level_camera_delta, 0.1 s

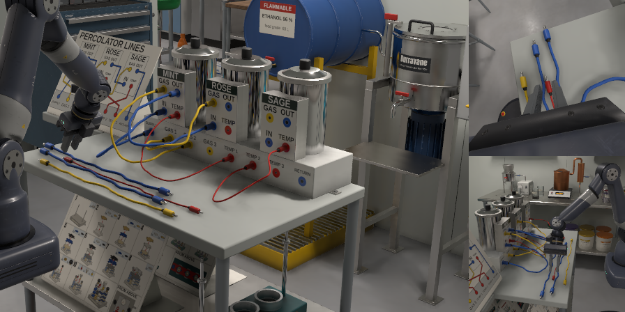R -435 654 1990, -39 85 36, 68 0 74, 22. Base. Camera 703, 1 32 95, 100 -2 0

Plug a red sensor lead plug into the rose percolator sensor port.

R499503501500500500500 B500500500
